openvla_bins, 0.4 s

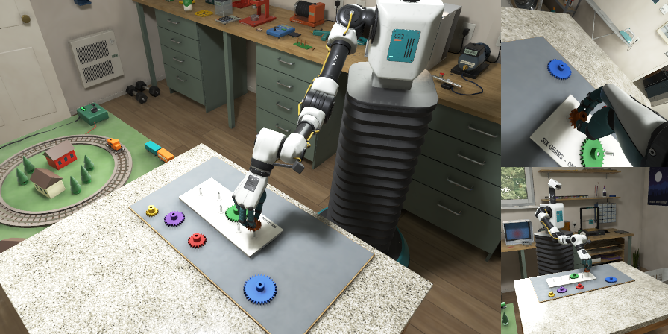R 8 149 1067, 1 78 63, -55 53 -65, 14, tips 15 32 124, 24 60 125, 6 61 126, -10 42 56, -22 42 51. Base. Camera 869, -2 -78 -62

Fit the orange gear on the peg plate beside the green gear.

129 131 126 128 126 126 0 128 128 128 128 128 128 128 128 128 128 128 128 128 128 128 128 128 128
